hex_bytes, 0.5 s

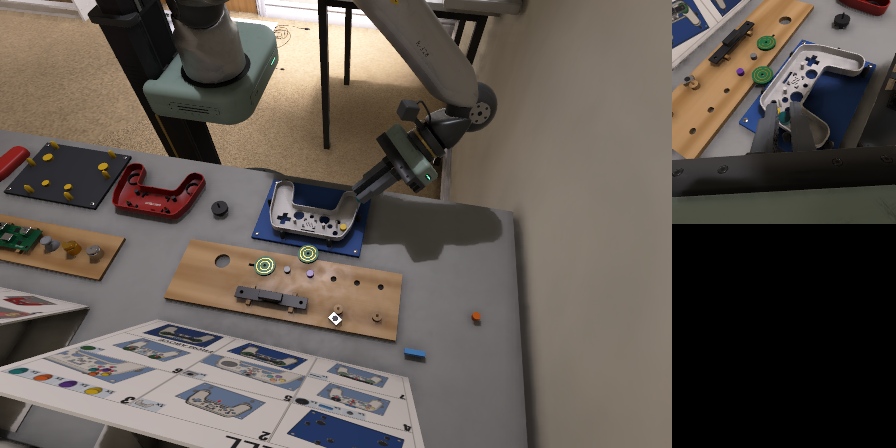R 45 522 416, -76 57 -31, -38 0 93, 11. Base. Camera 615, 0 83 55, 100 0 0

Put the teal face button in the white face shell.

91F7E69DE4737F4A7CF0D800800800
